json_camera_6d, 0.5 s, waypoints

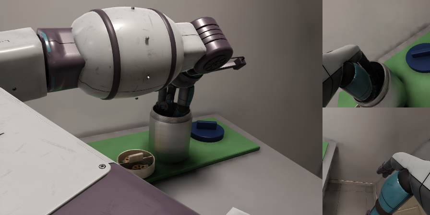R 579 -111 581, -5 92 39, -2 -39 92, 119, tips 21 -14 152, 30 130 154, 6 130 155. L 24 35 740, -11 91 40, 47 40 -79, 2, tips 21 -42 153, 24 -73 155, 9 -56 79. Base. Camera 423, 5 -92 -39
{"right": {"position": [0.579, -0.111, 0.581], "rotation": [-0.999, -0.037, -0.038, -0.021, -0.389, 0.921], "gripper": 0.119, "thumb": [0.021, -0.014, 0.152], "index": [0.030, 0.130, 0.154], "middle": [0.006, 0.130, 0.155]}, "left": {"position": [0.024, 0.035, 0.740], "rotation": [0.876, -0.099, 0.472, 0.469, 0.400, -0.787], "gripper": 0.002, "thumb": [0.021, -0.042, 0.153], "index": [0.024, -0.073, 0.155], "middle": [0.009, -0.056, 0.079]}, "base": [0.000, 0.000, 0.000]}

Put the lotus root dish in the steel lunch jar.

{"right": {"position": [0.580, -0.111, 0.581], "rotation": [-0.999, -0.037, -0.038, -0.021, -0.389, 0.921], "gripper": 0.119, "thumb": [0.021, -0.014, 0.152], "index": [0.030, 0.130, 0.154], "middle": [0.006, 0.130, 0.155]}, "left": {"position": [0.028, -0.019, 0.717], "rotation": [0.876, -0.097, 0.473, 0.468, 0.416, -0.780], "gripper": 0.003, "thumb": [0.022, -0.042, 0.153], "index": [0.023, -0.074, 0.154], "middle": [0.009, -0.056, 0.085]}, "base": [0.000, 0.000, 0.001]}
